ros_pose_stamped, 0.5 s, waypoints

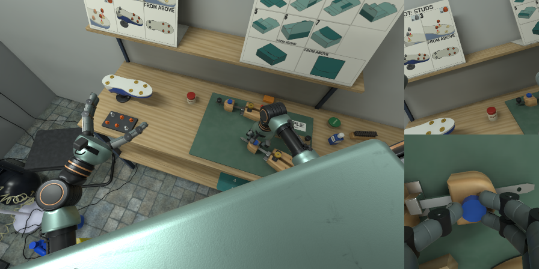R 392 -381 69, 0 0 -100, 88 48 0, 16, tips 0 -17 144, 12 15 145, -12 16 146. L 466 100 428, 71 -70 11, -65 -70 -31, 126, tips 0 75 145, 12 -74 147, -12 -74 147. Base. Camera 111 -20 863, 44 -15 -88, -33 -95 0
right_pose: {position: {x: 0.3917, y: -0.3805, z: 0.0688}, orientation: {x: 0.512, y: 0.859, z: 0.000, w: 0.001}}
right_gripper: {position: 0.0156}
right_thumb: {thumb_x: 0.0000, thumb_y: -0.0169, thumb_z: 0.1442}
right_index: {index_x: 0.0115, index_y: 0.0152, index_z: 0.1453}
right_middle: {middle_x: -0.0115, middle_y: 0.0164, middle_z: 0.1456}
left_pose: {position: {x: 0.4660, y: 0.0997, z: 0.4276}, orientation: {x: 0.571, y: -0.347, z: 0.723, w: 0.172}}
left_gripper: {position: 0.1261}
left_thumb: {thumb_x: 0.0000, thumb_y: 0.0751, thumb_z: 0.1454}
left_index: {index_x: 0.0115, index_y: -0.0741, index_z: 0.1465}
left_middle: {middle_x: -0.0115, middle_y: -0.0741, middle_z: 0.1465}
base: {forward: 0.0000, left: 0.0000, turn_left: 0.000}

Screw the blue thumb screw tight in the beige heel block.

right_pose: {position: {x: 0.3916, y: -0.3790, z: 0.0640}, orientation: {x: 0.900, y: 0.437, z: -0.003, w: -0.001}}
right_gripper: {position: 0.0009}
right_thumb: {thumb_x: 0.0000, thumb_y: 0.0030, thumb_z: 0.1353}
right_index: {index_x: 0.0115, index_y: 0.0005, index_z: 0.1396}
right_middle: {middle_x: -0.0115, middle_y: -0.0001, middle_z: 0.1390}
left_pose: {position: {x: 0.4665, y: 0.0992, z: 0.4276}, orientation: {x: 0.572, y: -0.348, z: 0.723, w: 0.172}}
base: {forward: 0.0001, left: -0.0001, turn_left: 0.000}
